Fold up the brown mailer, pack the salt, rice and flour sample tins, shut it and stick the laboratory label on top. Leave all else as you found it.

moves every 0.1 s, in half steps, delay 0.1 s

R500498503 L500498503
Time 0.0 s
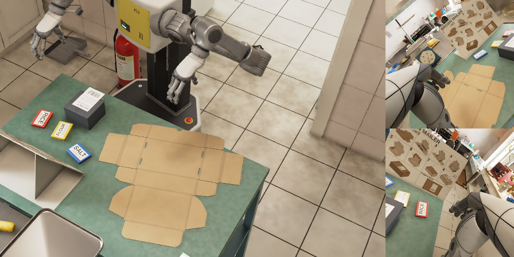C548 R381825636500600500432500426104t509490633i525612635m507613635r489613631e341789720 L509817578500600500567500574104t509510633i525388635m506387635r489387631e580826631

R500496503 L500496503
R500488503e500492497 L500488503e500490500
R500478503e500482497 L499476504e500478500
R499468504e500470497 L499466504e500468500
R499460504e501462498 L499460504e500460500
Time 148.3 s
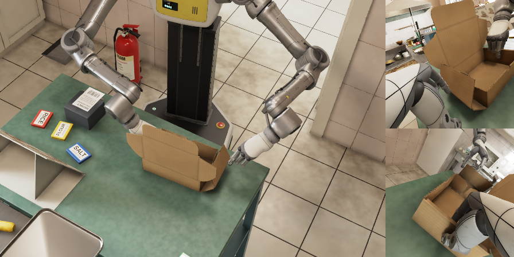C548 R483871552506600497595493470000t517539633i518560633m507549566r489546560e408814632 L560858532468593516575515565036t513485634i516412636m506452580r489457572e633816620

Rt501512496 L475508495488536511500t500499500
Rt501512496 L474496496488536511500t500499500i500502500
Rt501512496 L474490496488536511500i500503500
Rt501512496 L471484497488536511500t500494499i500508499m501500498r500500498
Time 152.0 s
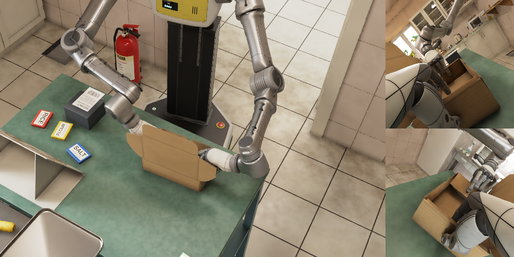C548 R483871552507600497595493470000t517539633i518560633m507549565r489546560e408814632 L532868531463591517583541461030t513481634i516416635m507453573r489457570e587818592

Rt500512496 L500498503495500485500t501491499m500500503r500499498
Rt500512496 L500500503493500484500t501491498i500505499
Rt500512496 L499502504492500482500t501492499i500506499
Rt500512496 L499504504492500482500r500500499
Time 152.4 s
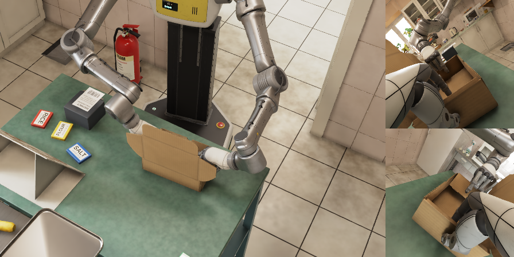C548 R483871552507600497595493470000t517539633i518560633m507549565r489546560e408815632 L532868531473595513586530459022t514476634i516421635m507453575r489456568e590818592

Rt500512496 L499506504493500484500m500499501
Rt500512496 L500510503495500485500t500494499i500506499
Rt500512496 L502510501495498490500t500494499
Rt500512496 L502508501497498495500t500494499
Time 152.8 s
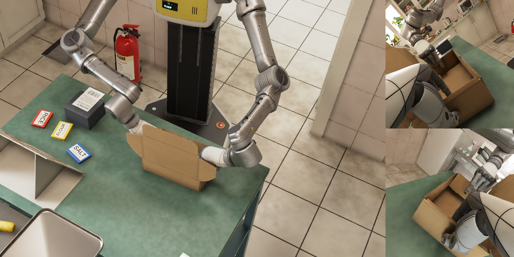C548 R483871553507600497595493470000t517539633i518560633m507549566r489546560e408815632 L533869530483598508589519458018t515472634i516424635m507452573r489456568e592818593

Rt500512496 L504508501t500495499
Rt500512496 L504508501501500498500t500495499
Rt500512496 Lt500495500i501504500
Rt500512496 L503508503t499496500
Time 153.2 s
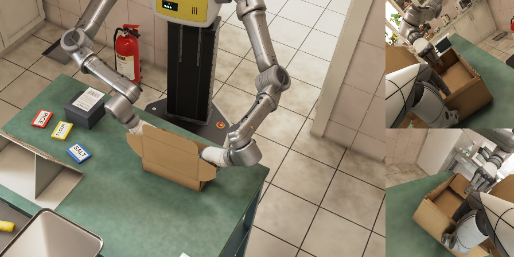C548 R483871553507600497595493470000t517539633i518560633m507549566r489546560e408815632 L533869530484599507589517458016t515471633i516425635m507452572r489456568e592818593

Rt500512496 L504508501t499495499i501505499
Rt500512496 L504508501t499494499i500506499
Rt500511496 L506508500t499495499m500501503
Rt500511496 Lt499495499
Rt500511496 L508508499502500501500t499495499i501507499
Rt500512496i502489496 L508508499503500503500t499495499
